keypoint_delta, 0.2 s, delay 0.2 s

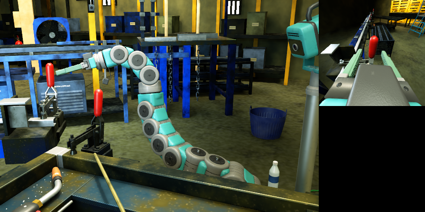R -379 214 1194, -96 25 -13, -9 15 98, 60. Camera 1235, 0 28 96, 100 1 0

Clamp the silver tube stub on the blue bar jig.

R561482512501500498501504497
